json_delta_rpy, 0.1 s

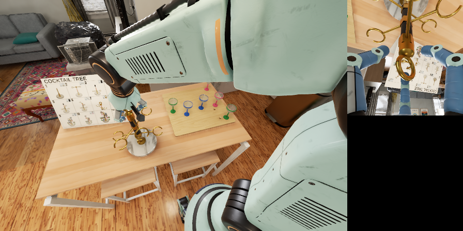R 398 276 1182, 35 16 -92, 6 98 19, 62, tips 0 -39 146, 33 20 146, -34 19 146. Base. Head -16 52. Camera 42 189 1550, 59 -17 -79, -27 -96 0

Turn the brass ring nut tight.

{"arm": {"position": {"x": 0.4, "y": -0.2, "z": 0.4}, "rotation": {"roll": -0.4, "pitch": 0.6, "yaw": 0.2}, "grip": 0.40, "thumb": {"thumb_x": 0.0, "thumb_y": 5.1, "thumb_z": -0.1}, "index": {"index_x": -5.0, "index_y": -3.0, "index_z": 0.0}, "middle": {"middle_x": 4.2, "middle_y": -2.3, "middle_z": 0.2}}}
